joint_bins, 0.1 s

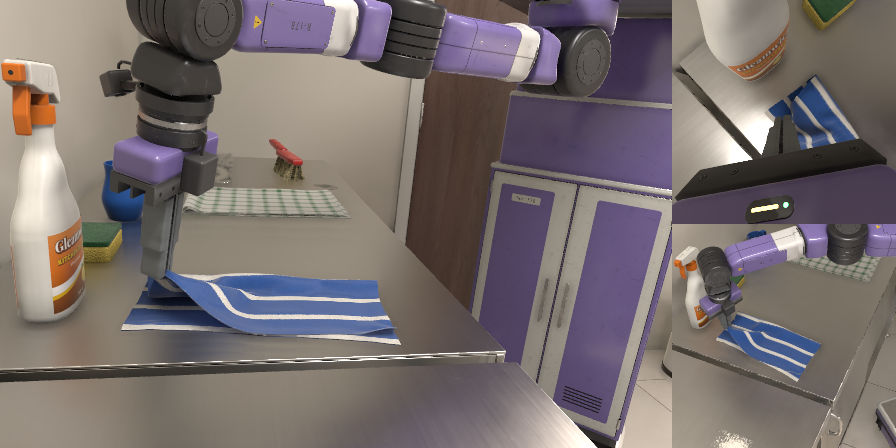R joints 26 92 -101 27 -92 89 -108, 999 -231 970, -3 -23 -97, -95 -31 11, 2. Torso joints 410. Camera 1330 208 1182, -81 -52 -28, -56 83 8

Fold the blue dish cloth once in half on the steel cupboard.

125 124 126 122 126 123 127 7 128
